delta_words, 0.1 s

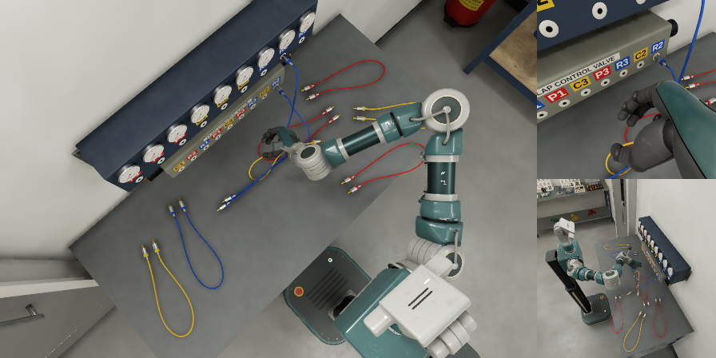R -8 1081 347, -61 79 -7, 8 15 98, 30, tips 15 24 125, 24 69 125, 6 70 125, -10 41 67, -21 39 59. Base. Camera 1322, 0 97 22, 100 0 0

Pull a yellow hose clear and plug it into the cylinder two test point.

R left 3 down 27 near 6 tipaway 3 ccw 12 tipright 10t500500500m500500500r500500500l500500500 B500500500
